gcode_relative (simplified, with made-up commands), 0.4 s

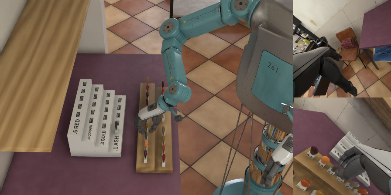R 435 -336 107, 5 -5 -100, 71 -70 7, 17, tips 15 30 124, 24 62 125, 6 63 125. L 373 169 269, 0 0 -100, -100 0 0, 96, tips 15 12 123, 21 -106 124, 4 -106 125. Base. Camera 1169 433 1247, -51 -54 -67, -72 69 0

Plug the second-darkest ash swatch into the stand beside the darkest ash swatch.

T1 G91 G1 X0.6 Y0.0 Z-11.3 A0.0 B0.4 C-0.1 S4.7
T1 M100 (thumb) -0.5 3.5 0.0
T1 M100 (index) 0.1 -6.0 0.1
T1 M100 (middle) 0.0 -5.1 0.1
